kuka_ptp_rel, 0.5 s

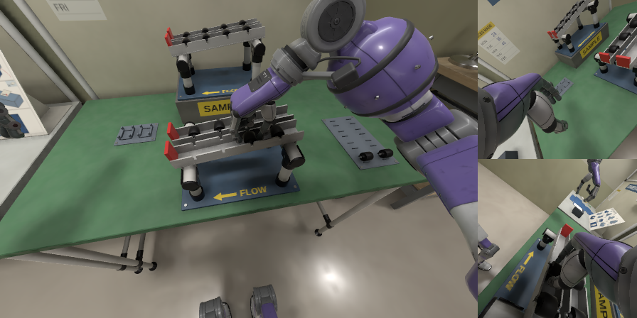R joints 89 45 -42 118 97 -87 -22, 418 -90 1023, 1 0 -100, 3 100 0, 20, tips 14 22 124, 15 71 126, 6 43 67, -10 42 60. L joints 152 93 -96 125 94 -78 18, 409 330 1097, 0 0 -100, -96 29 0, 46, tips 15 -16 124, 24 -77 125, 7 -77 126, -10 -40 66. Torso joints 405. Base. Head -11 52. Camera 169 -15 1277, 60 -12 -79, -20 -98 0

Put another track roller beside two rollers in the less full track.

R: PTP_REL {A1 3.93, A2 0.04, A3 1.82, A4 -0.68, A5 2.90, A6 -2.63, A7 3.06}
R: GRIP(27.0)
R: SET_thumb({thumb_x 0.6, thumb_y -5.3, thumb_z 0.0})
R: SET_index({index_x 0.1, index_y 5.4, index_z 0.1})
R: SET_middle({middle_x 0.1, middle_y -0.1, middle_z 2.8})
R: SET_ring({ring_x 0.0, ring_y -0.3, ring_z 1.7})
L: PTP_REL {A1 0.03, A2 0.00, A3 0.03, A4 0.08, A5 0.00, A6 -0.03, A7 0.08}
L: GRIP(45.9)
